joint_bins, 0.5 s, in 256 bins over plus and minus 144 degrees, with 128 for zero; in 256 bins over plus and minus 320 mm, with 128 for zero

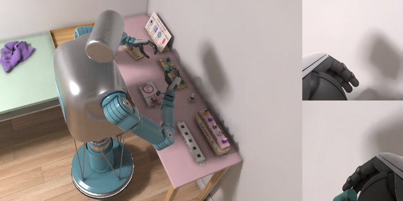R joints 45 22 -79 81 59 34 52, 477 84 1020, 5 100 1, 87 -5 50, 14, tips 16 31 124, 24 59 125, 7 60 126. L joints -3 37 6 93 125 -47 -35, 453 281 976, 22 -89 -39, -90 -3 -43, 35, tips 15 -22 124, 21 -72 126, 4 -72 125. Torso joints 367. Base. Camera -157 -846 2213, 30 51 -80, 91 -40 9

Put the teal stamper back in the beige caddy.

128 128 128 128 128 128 128 0 128 128 128 128 128 128 128 128 128 138 113 121 120 135 121 123 91 128 128 128 128 128 128 128 128 128 128 128 128 128
